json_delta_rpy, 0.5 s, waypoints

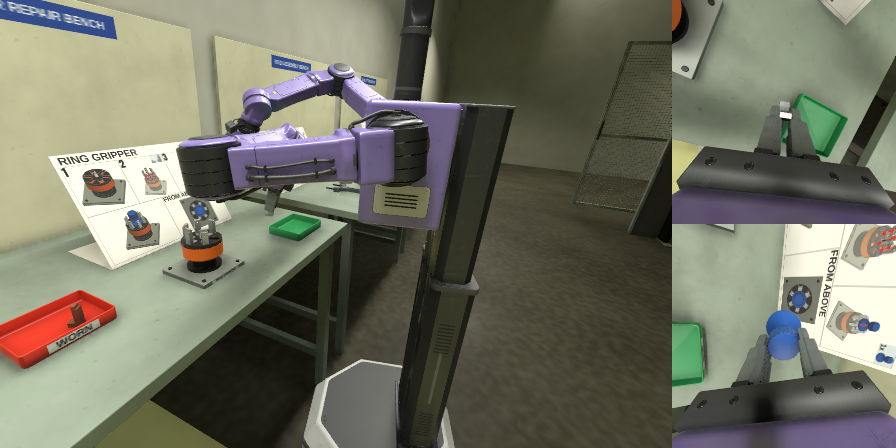R 558 -146 208, 41 9 -91, 91 3 41, 37. L 398 -57 128, 31 -24 -92, -1 -97 25, 13. Base. Camera 92 775 432, 12 -92 -38, -99 -15 6

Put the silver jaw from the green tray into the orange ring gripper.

{"right": {"position": {"x": -0.3, "y": -0.1, "z": 0.6}, "grip": 0.29}, "left": {"position": {"x": 72.9, "y": 169.2, "z": 47.2}, "rotation": {"roll": 13.8, "pitch": -5.9, "yaw": 14.2}, "grip": 0.00}}
